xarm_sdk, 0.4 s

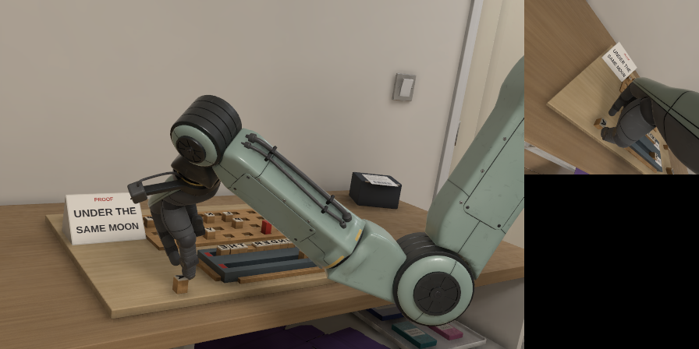R 479 294 65, -3 -25 -97, 99 -13 0, 16, tips 19 32 148, 20 81 150, 8 52 90, -14 48 80. Camera -211 729 398, 75 -62 -22, -61 -78 12
arm.set_servo_cartesian([478.6, 294.4, 65.0, 179.9, 14.9, 82.5])
arm.set_gripper_position(118)
arm.move_thumb(19.3, 31.8, 148.5)
arm.move_index(20.3, 81.2, 149.9)
arm.move_middle(8.3, 52.5, 89.8)
arm.move_ring(-13.6, 48.5, 79.7)

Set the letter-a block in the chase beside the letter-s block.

arm.set_servo_cartesian([478.9, 292.8, 46.9, 179.9, 14.9, 82.5])
arm.set_gripper_position(50)
arm.move_thumb(19.4, 38.1, 148.5)
arm.move_index(20.9, 74.3, 149.9)
arm.move_middle(8.2, 52.6, 90.0)
arm.move_ring(-13.5, 48.6, 79.1)
